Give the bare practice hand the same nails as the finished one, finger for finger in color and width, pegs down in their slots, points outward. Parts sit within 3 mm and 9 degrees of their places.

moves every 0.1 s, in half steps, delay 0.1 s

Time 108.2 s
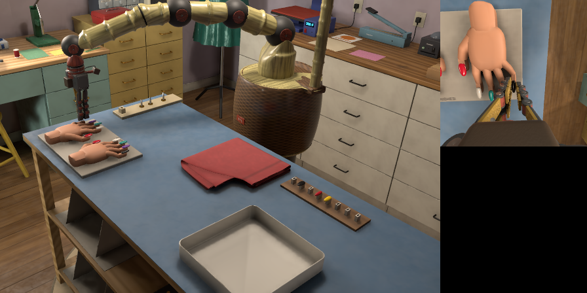C529 R371701660500600500434500575010e463607688

R495512497
R494512498
R494512498
R495514497
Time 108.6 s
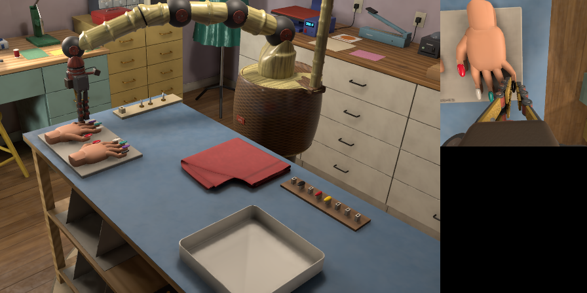C529 R371702660500600500434500576010e463607688

R495514497
R495514497
hold
hold
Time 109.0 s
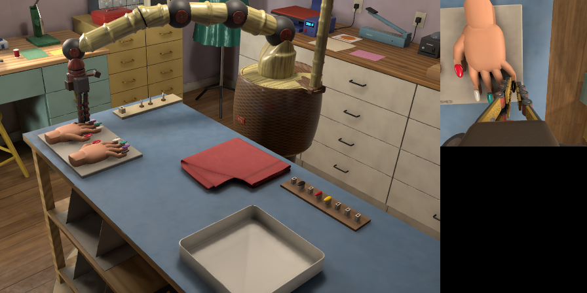C529 R371704660500600500434500576010e463608688

R495506497498500499510
R495506497498500499506
hold
hold
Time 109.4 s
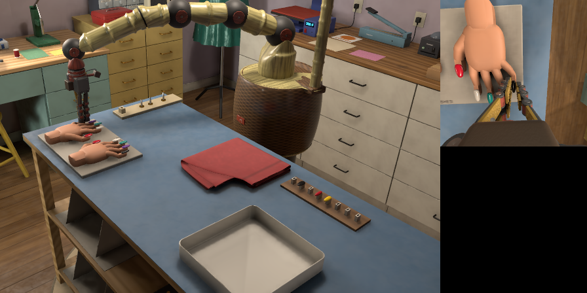C529 R371704660500600499434501576010e463608688

hold
hold
R494498498
R494492498
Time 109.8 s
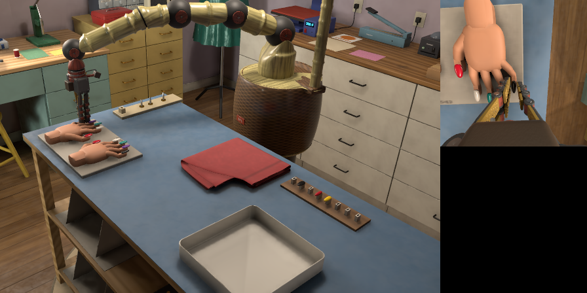C529 R371704660501600499434501576016e463608688

R494482498
R495470497502500501500
R497452498499500504500
R500430497496500512500
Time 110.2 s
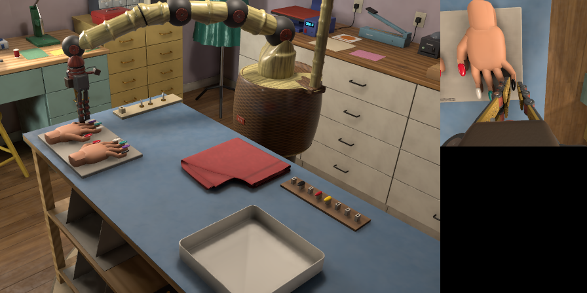C529 R371700660500600499434501576016e463605688

R509414501494500518540
R525408506493500524540
R544418511491500526540
R559440517491500526540
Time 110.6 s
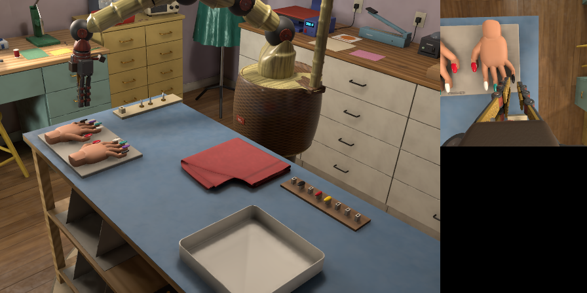C529 R374684661488599496435495576016e472582691

R571460521491500526540
R579482524493500524540
R580494525494500523540
R573504522494500518540
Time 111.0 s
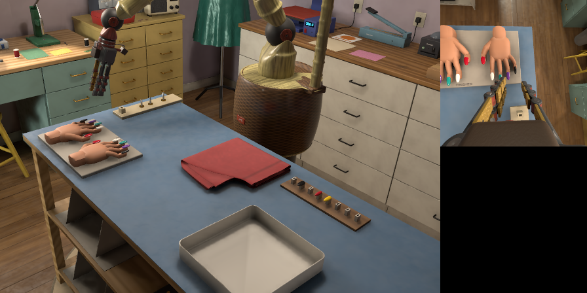C529 R388674665469594489437488576042e491558697

R559504517495500514540
R540504513497500508540
R526502509
R512502504
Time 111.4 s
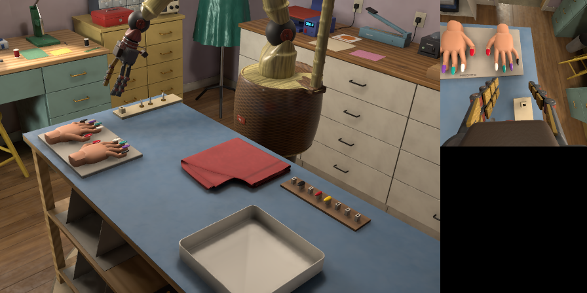C529 R402674670458590486438483577078e503549701

hold
hold
hold
hold
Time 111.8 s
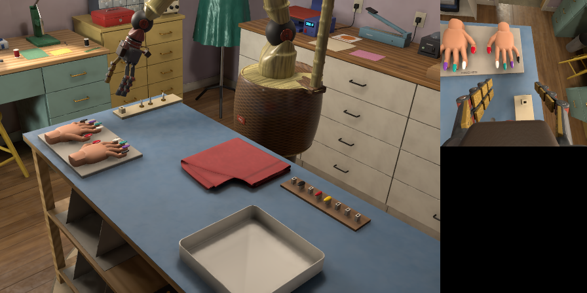C529 R404674670458590486438483577100e504548701

hold
R500502497
R500500497
hold
hold
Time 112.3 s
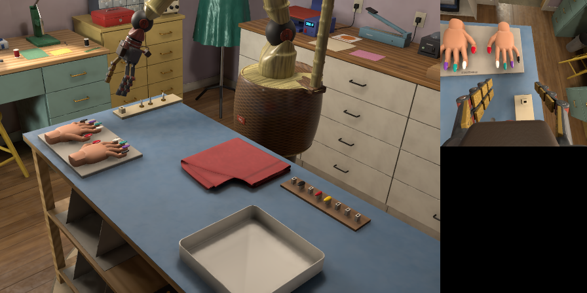C529 R404674670458590486438483577100e504548701

hold
hold
hold
hold
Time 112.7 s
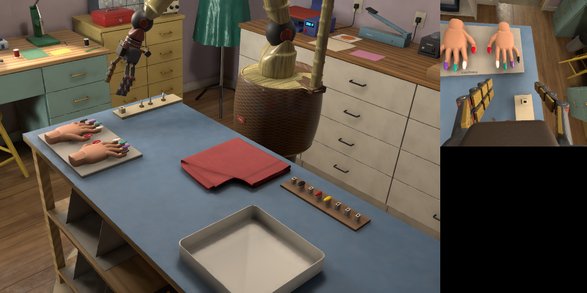C529 R404674670458590486438483577100e505548701

hold
hold
hold
hold
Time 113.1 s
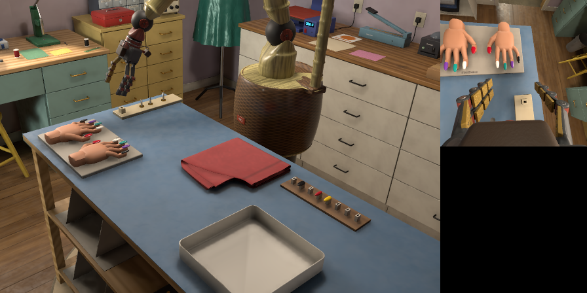C529 R404674670458590486438483577100e505548701

done
